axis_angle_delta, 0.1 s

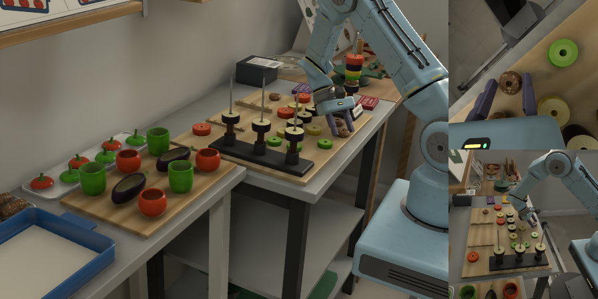R 381 -223 33, -53 32 -79, 52 85 0, 45. Camera -20 1098 636, 45 -78 -45, -86 -51 2

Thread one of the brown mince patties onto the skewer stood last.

position: 0.0 0.0 0.0; rotation: 0.00 0.00 -1.00 0.5; gripper: 3.3
